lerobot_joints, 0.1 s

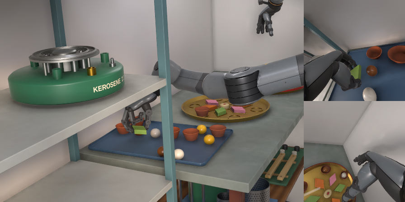R joints 68 79 -42 64 -117 82 -142, 657 -488 249, -1 1 -100, 77 -64 -2, 96, tips 17 -13 122, 29 106 123, 6 107 125, -18 107 121. L joints 56 61 -59 81 43 -79 87, 700 402 52, 1 0 -100, -62 -79 0, 35, tips 17 -20 123, 26 -72 124, 6 -72 125, -13 -40 63. Torso joints 607. Base. Camera -270 1459 568, 62 -73 -29, -77 -63 -7
{"right_j1.pos": 68.0, "right_j2.pos": 79.0, "right_j3.pos": -42.4, "right_j4.pos": 63.9, "right_j5.pos": -116.9, "right_j6.pos": 82.2, "right_j7.pos": -142.5, "right_grip.pos": 100, "right_thumb_x.pos": 16.8, "right_thumb_y.pos": -12.7, "right_thumb_z.pos": 121.9, "right_index_x.pos": 29.1, "right_index_y.pos": 106.0, "right_index_z.pos": 123.5, "right_middle_x.pos": 5.6, "right_middle_y.pos": 107.0, "right_middle_z.pos": 124.6, "right_ring_x.pos": -18.0, "right_ring_y.pos": 106.8, "right_ring_z.pos": 121.1, "left_j1.pos": 55.9, "left_j2.pos": 61.1, "left_j3.pos": -58.7, "left_j4.pos": 80.6, "left_j5.pos": 43.0, "left_j6.pos": -79.0, "left_j7.pos": 86.9, "left_grip.pos": 36, "left_thumb_x.pos": 16.7, "left_thumb_y.pos": -20.4, "left_thumb_z.pos": 123.4, "left_index_x.pos": 25.8, "left_index_y.pos": -71.6, "left_index_z.pos": 124.3, "left_middle_x.pos": 5.6, "left_middle_y.pos": -71.5, "left_middle_z.pos": 124.5, "left_ring_x.pos": -13.2, "left_ring_y.pos": -40.2, "left_ring_z.pos": 62.7, "t1.pos": 606.5, "forward.pos": 0.0, "left.pos": 0.0, "turn_left.pos": 0.0}

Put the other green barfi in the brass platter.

{"right_j1.pos": 68.1, "right_j2.pos": 78.9, "right_j3.pos": -42.5, "right_j4.pos": 63.8, "right_j5.pos": -116.9, "right_j6.pos": 82.1, "right_j7.pos": -142.5, "right_grip.pos": 100, "right_thumb_x.pos": 16.8, "right_thumb_y.pos": -12.7, "right_thumb_z.pos": 121.9, "right_index_x.pos": 29.1, "right_index_y.pos": 105.9, "right_index_z.pos": 123.5, "right_middle_x.pos": 5.6, "right_middle_y.pos": 107.0, "right_middle_z.pos": 124.6, "right_ring_x.pos": -18.0, "right_ring_y.pos": 106.8, "right_ring_z.pos": 121.1, "left_j1.pos": 57.3, "left_j2.pos": 61.5, "left_j3.pos": -58.9, "left_j4.pos": 87.3, "left_j5.pos": 43.6, "left_j6.pos": -80.9, "left_j7.pos": 86.2, "left_grip.pos": 21, "left_thumb_x.pos": 16.9, "left_thumb_y.pos": -25.3, "left_thumb_z.pos": 122.7, "left_index_x.pos": 25.8, "left_index_y.pos": -68.5, "left_index_z.pos": 123.8, "left_middle_x.pos": 5.6, "left_middle_y.pos": -69.0, "left_middle_z.pos": 123.9, "left_ring_x.pos": -13.2, "left_ring_y.pos": -41.2, "left_ring_z.pos": 60.7, "t1.pos": 606.4, "forward.pos": 0.0, "left.pos": 0.0, "turn_left.pos": 0.0}
